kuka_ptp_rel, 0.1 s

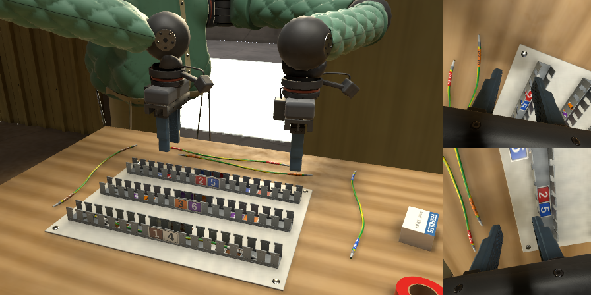R joints 113 52 -117 120 -83 76 22, 662 -236 862, -1 -1 -100, 67 -75 0, 40. L joints 91 18 -90 82 88 -89 -67, 862 -71 864, 3 -1 -100, 74 -67 3, 40. Torso joints 522. Camera 1369 -533 1177, -79 47 -40, 51 86 1

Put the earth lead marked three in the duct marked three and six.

R: PTP_REL {A1 -0.28, A2 -0.88, A3 0.29, A4 1.10, A5 -0.26, A6 -0.33, A7 2.00}
L: PTP_REL {A1 -0.22, A2 1.67, A3 0.09, A4 1.96, A5 0.10, A6 -0.17, A7 1.06}
